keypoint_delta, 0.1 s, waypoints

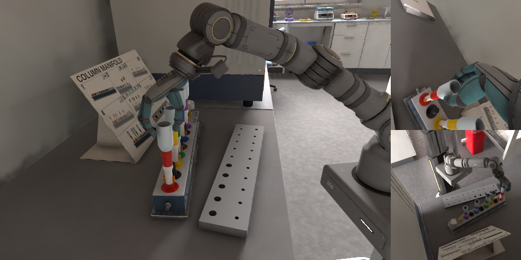R -72 226 469, 0 100 0, -97 0 -24, 32, tips 12 16 105, 20 61 105, 5 60 105. Base. Camera 431, -2 44 90, 100 4 0

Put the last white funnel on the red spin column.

R540440500518500503482500497t500493500i500510500m500511500 B500500500
